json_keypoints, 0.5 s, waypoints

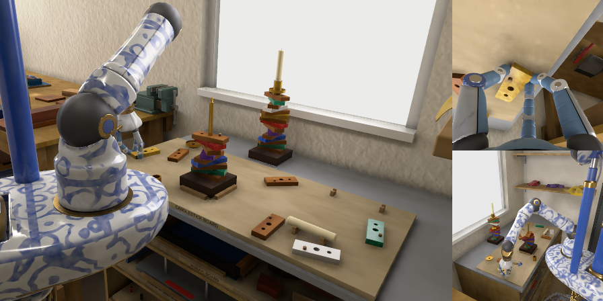R 270 449 32, 15 4 -99, -26 97 0, 26, tips 0 -40 148, 8 8 147, -7 8 147. Base. Camera -49 -721 499, 48 80 -36, 87 -49 5
{"arm": {"points": [251.9, 444.3, 151.0, 276.2, 427.1, 32.5, 264.4, 471.3, 32.5], "thumb": [0.0, -40.5, 148.3], "index": [7.8, 8.2, 147.3], "middle": [-7.4, 7.9, 147.3]}, "base": [0.0, 0.0, 0.000]}

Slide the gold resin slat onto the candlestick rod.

{"arm": {"points": [251.8, 444.0, 153.7, 274.1, 434.5, 35.2, 266.4, 463.3, 35.2], "thumb": [0.0, -23.5, 144.7], "index": [1.7, -8.3, 139.6], "middle": [-1.5, -8.6, 139.6]}}
